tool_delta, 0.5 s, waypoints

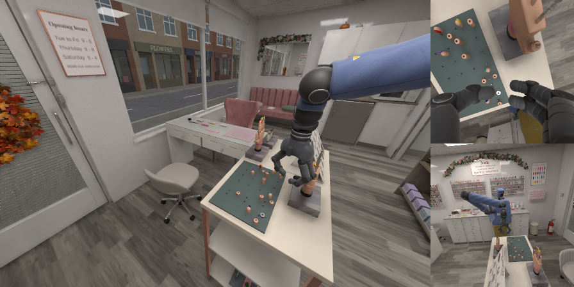R 288 390 441, 1 100 1, 53 0 -85, 24, tips 0 -24 159, 15 23 160, -15 22 160. Camera 1413, 0 47 88, 100 0 0

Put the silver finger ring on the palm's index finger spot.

R401487633500499529501t500500500i500500500m500500500
